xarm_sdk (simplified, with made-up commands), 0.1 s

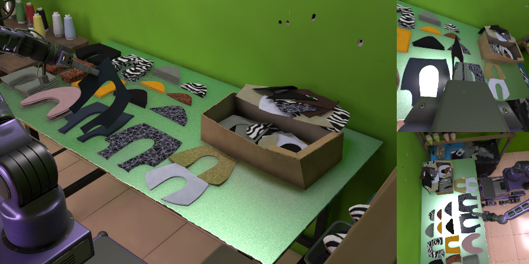R 515 378 243, 76 -31 -57, -15 -94 31, 2. Camera -369 -787 943, 65 53 -55, 64 -77 0
arm.set_servo_cartesian([515.3, 378.0, 243.1, 151.5, -49.4, 13.2])
arm.set_gripper_position(22)

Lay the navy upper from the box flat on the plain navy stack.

arm.set_servo_cartesian([520.9, 393.0, 203.0, 153.2, -46.1, 11.0])
arm.set_gripper_position(1)
